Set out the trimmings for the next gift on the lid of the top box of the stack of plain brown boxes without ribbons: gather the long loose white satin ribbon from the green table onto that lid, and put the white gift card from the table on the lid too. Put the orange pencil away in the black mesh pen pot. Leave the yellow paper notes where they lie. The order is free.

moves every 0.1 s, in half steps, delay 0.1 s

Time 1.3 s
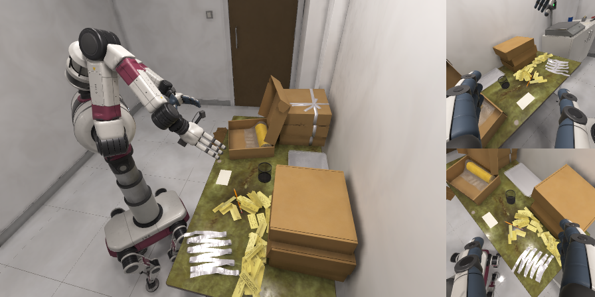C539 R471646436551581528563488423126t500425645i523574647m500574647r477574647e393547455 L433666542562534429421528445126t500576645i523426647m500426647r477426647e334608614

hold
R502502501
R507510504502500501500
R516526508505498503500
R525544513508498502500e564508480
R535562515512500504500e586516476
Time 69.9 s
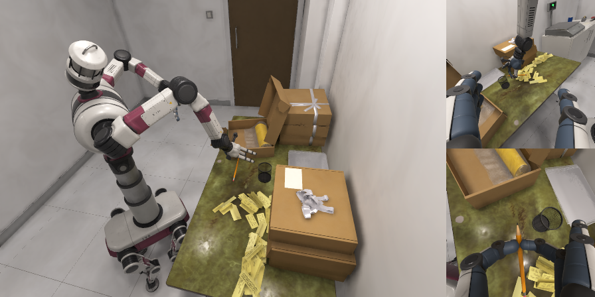C539 R509717499546578543582481446001t500488628i523589640m500507630r477586642e450599469 L433665542562534429421528445126t500576645i523426647m500426647r477426647e334608614

R611454515537540480500e506528510
R615464520535538479500e513542504
R616472518534536481500e518552500
R615474515533536483500
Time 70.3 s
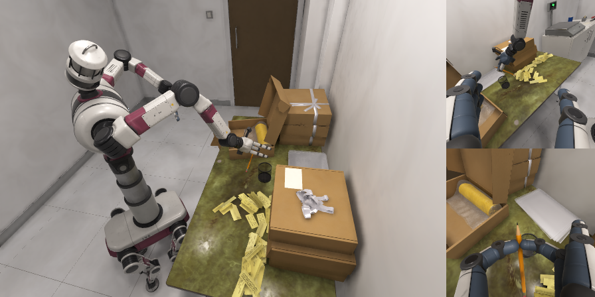C539 R533708502568558544561488421001t500488628i523589640m500507630r477586642e452606469 L433666542562534429421528445126t500576645i523426647m500426647r477426647e334608614

R606478515530532484500
R590486516525528486500
R563500512519520489500
R535514506510512494500
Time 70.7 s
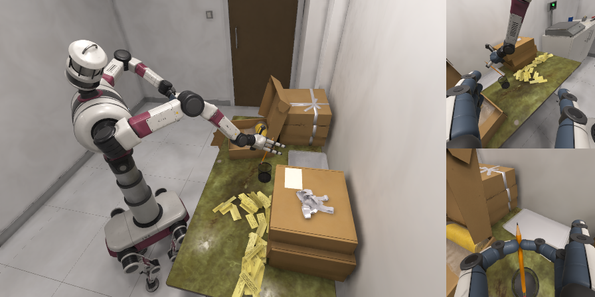C539 R554704505582543538542500409001t500488628i523589640m500507630r477586642e455618469 L433666542562534429421528445126t500576645i523426647m500426647r477426647e334608614

R513518502504506497500
R502512501
hold
R500502500
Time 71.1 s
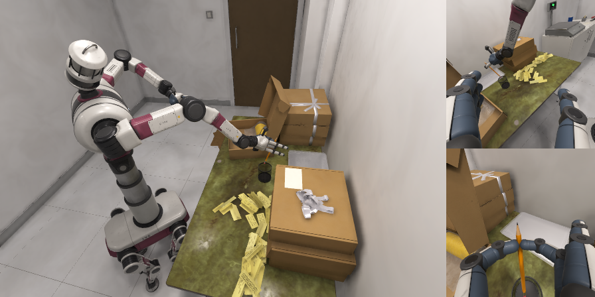C539 R554706505583542537541500409001t500488628i523589640m500507630r477586642e455622470 L433666542562534429421528445126t500576645i523426647m500426647r477426647e334608614

hold
R500504500
R498510499
R496524498
R492538498
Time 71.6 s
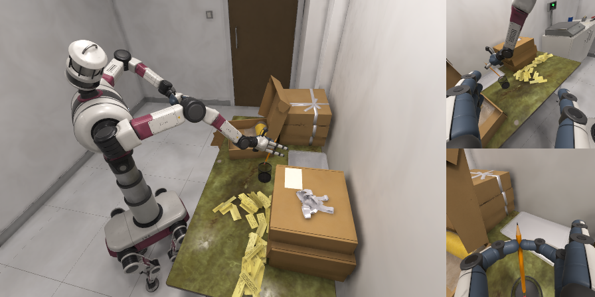C539 R554709505583542537541500409001t500488628i523589640m500507630r477586642e455624470 L433666542562534429421528445126t500576645i523426647m500426647r477426647e334608614

R488554496501500498500
R488564496e496558504
R487572494e493566505
R487570496e494564499
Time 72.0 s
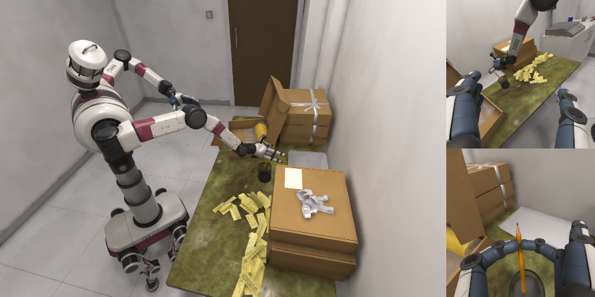C539 R551723504583541538541500409001t500488628i523589640m500507630r477586642e454636470 L433666542562534429421528445126t500576645i523426647m500426647r477426647e334608614

R487560494
R491548496
R493534496
R495524497
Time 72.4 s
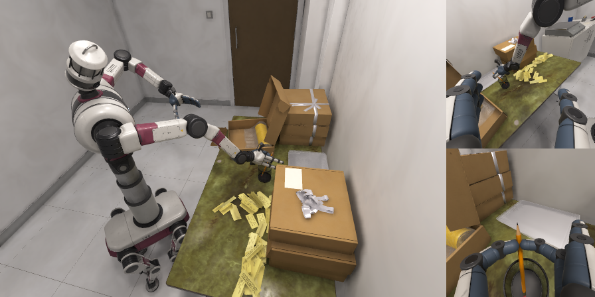C539 R550732503583541537541500409001t500488628i523589640m500507630r477586642e453645469 L433665542562534429421528445126t500576645i523426647m500426647r477426647e334608614

R498512499
hold
R500500500
Rt500503499m500493496
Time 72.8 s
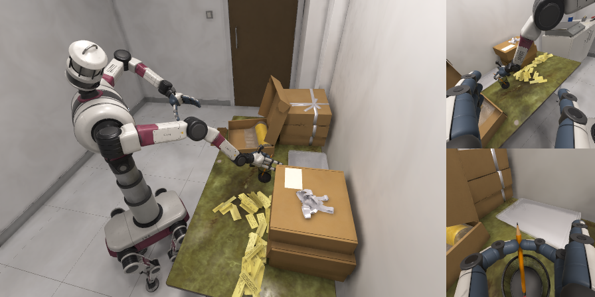C539 R549733503583541537541500409001t500488628i523589640m500507630r477586642e453647468 L433666542562534429421528445126t500576645i523426647m500426647r477426647e334608614

Rm500494496
Rt500501499m500497498
Rt500500499m500501500
Rt500498500m500502500
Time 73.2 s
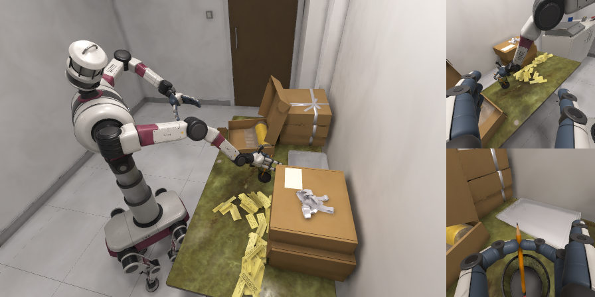C539 R549733503583541537541500409001t500488628i523589640m500507630r477586642e453647468 L433666542562534429421528445126t500576645i523426647m500426647r477426647e334608614

Rt500497500m500503500
Rt500495500m500504500
Rt500497500i500506496m500507500r500508495
Rr500509494
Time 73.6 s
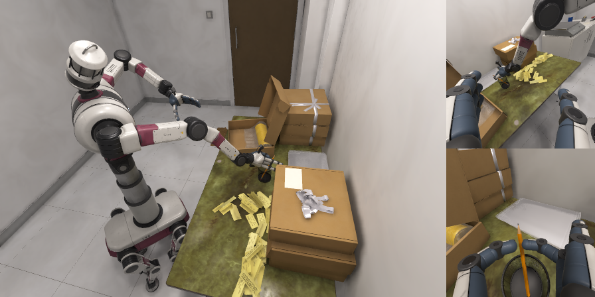C539 R549733503583541537541500409011t500484628i523591639m500513630r477590640e453647468 L433666542562534429421528445126t500576645i523426647m500426647r477426647e334608614

Rr500508494
Ri500508493r500505496
Rr500504497
Ri500507494r500506496
Rr500504497
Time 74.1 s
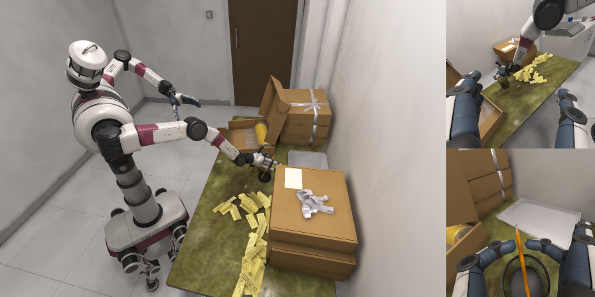C539 R549733503583541537541500409014t500484628i523595635m500515630r477594636e453647468 L433666542562534429421528445126t500576645i523426647m500426647r477426647e334608614

Ri500506495r500504497
Ri500506495r500504497
Rt500499500i500504496m500501500r500504496
R496498500t500490501i500503497m500509500r500504496
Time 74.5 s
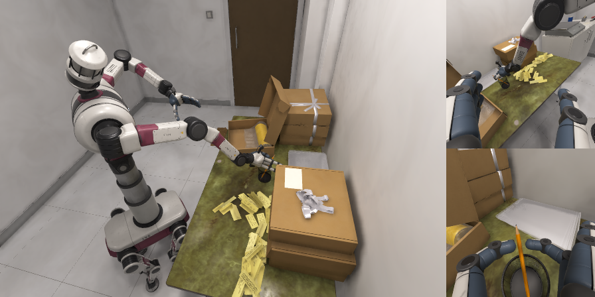C539 R549733503583541537541500409014t500484628i523601631m500515630r477599632e453647468 L433666542562534429421528445126t500576645i523426647m500426647r477426647e334608614

R487494496t500482501m500517501
R474484489t500483503
R459478484499500502500t500489502m500510501
R447462485496498512500t500495501
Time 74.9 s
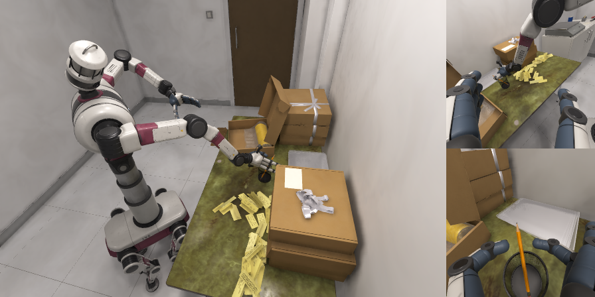C539 R544730501583541537541500409046t500467631i523602629m500531631r477602629e454639471 L433666542562534429421528445126t500576645i523426647m500426647r477426647e334608614

R437444491491496527500t500498500
R432426502487494540500
R428418509484492550500
R435422510484492550500
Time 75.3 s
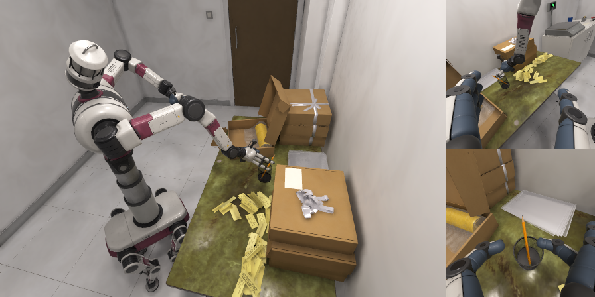C539 R530717501568563536544504410050t500465630i523602629m500533632r477602629e453610470 L433666542562534429421528445126t500576645i523426647m500426647r477426647e334608614

R446432509487494545500
R461450507490494533500
R475468505493496523500
R487484504496498513500
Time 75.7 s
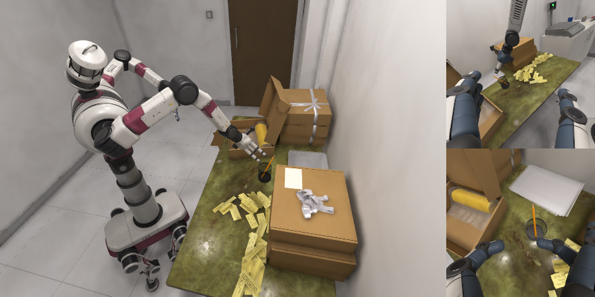C539 R520707502550580532546508411050t500465631i523602629m500533632r477602629e452594461 L433666542562534429421528445126t500576645i523426647m500426647r477426647e334608614

R496492503
hold
hold
hold
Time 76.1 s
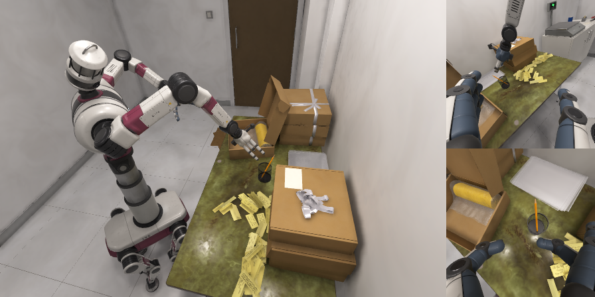C539 R520705502548582532546508411050t500465631i523602629m500533632r477602629e452593460 L433666542562534429421528445126t500576645i523426647m500426647r477426647e334608614

hold
hold
hold
hold
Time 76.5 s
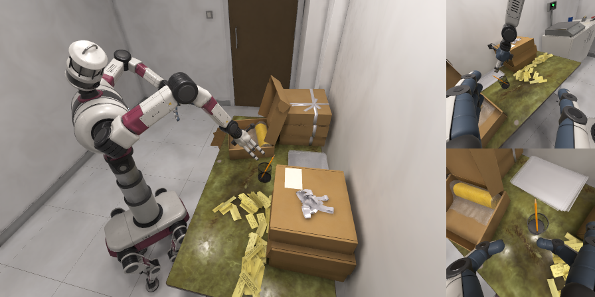C539 R520706502548582532546508411050t500465631i523602629m500533632r477602629e452593460 L433666542562534429421528445126t500576645i523426647m500426647r477426647e334608614

hold
hold
hold
hold
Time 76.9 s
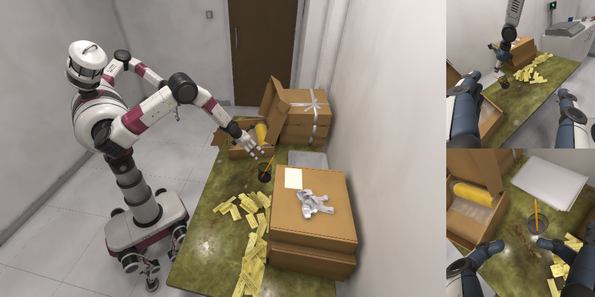C539 R520706502548582532546508411050t500465631i523602629m500533632r477602629e452593460 L433666542562534429421528445126t500576645i523426647m500426647r477426647e334608614

done
